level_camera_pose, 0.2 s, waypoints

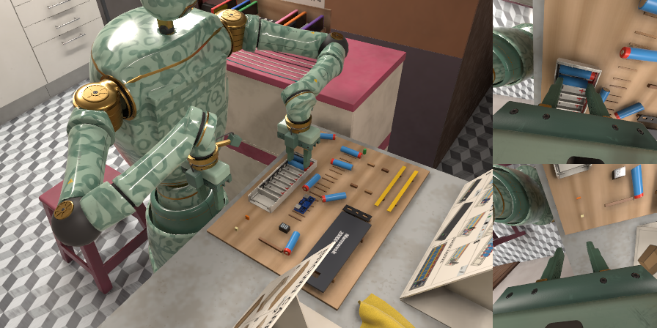R -141 713 690, -1 100 0, 77 1 -64, 44. L 84 809 919, 0 100 0, 77 0 -63, 44. Base. Camera 851, -5 66 75, 100 8 0
R465678422499600500577501436044 L521702480500600500577500437044 B500500500

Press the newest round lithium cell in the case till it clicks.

R465678423499600500577501436044 L521700480500600499577499437044
